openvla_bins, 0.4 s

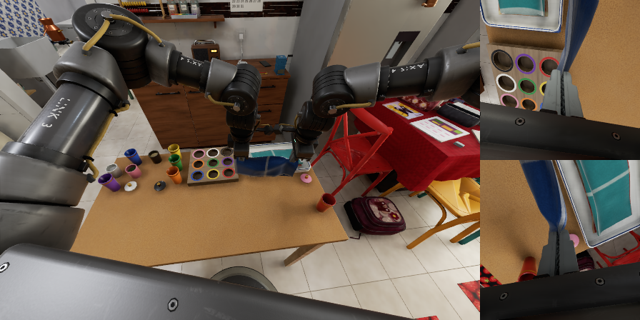R 196 -6 593, -1 51 86, 6 -86 51, 2. L 6 -12 598, 0 51 86, -5 86 -51, 2. Base. Camera 634, 0 -65 -76

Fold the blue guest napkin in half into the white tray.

166 116 143 137 112 105 0 159 133 129 137 111 105 0 128 128 128
